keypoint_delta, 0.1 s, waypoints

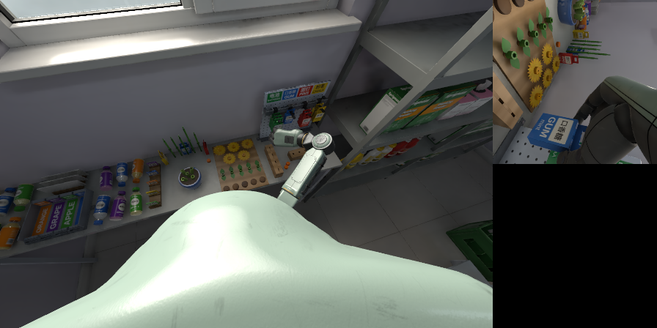R 165 659 552, -5 58 81, -100 -1 -5, 29, tips 19 22 149, 19 89 150, 8 52 87, -14 49 78. Base. Camera 1679, 0 87 50, 100 0 0

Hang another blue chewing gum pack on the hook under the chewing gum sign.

R529493511484501501494502496t500502500i500498500m500500500r500500499 B500500500
